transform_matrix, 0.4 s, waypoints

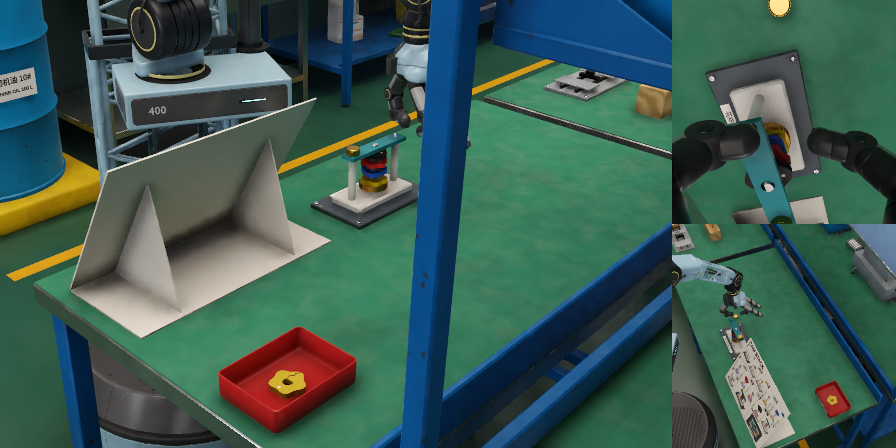R 455 389 991, 3 -1 -100, 98 18 2, 34, tips 0 -30 158, 30 122 159, 0 27 160, -30 124 158. Base. Camera 1905 -309 1640, -83 31 -47, 34 94 2
matrix: -0.181 0.983 0.026 0.455 0.983 0.182 -0.006 0.389 -0.011 0.024 -1.000 0.991; gripper: 0.034; thumb: 0.000 -0.030 0.158; index: 0.030 0.122 0.159; middle: 0.000 0.027 0.160; ring: -0.030 0.124 0.158
base: 0.000 0.000 0.000

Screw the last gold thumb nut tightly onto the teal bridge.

matrix: -0.748 0.663 0.018 0.439 0.663 0.748 0.013 0.464 -0.005 0.022 -1.000 0.933; index: 0.030 0.125 0.156; ring: -0.030 0.125 0.156
base: 0.000 0.000 0.001
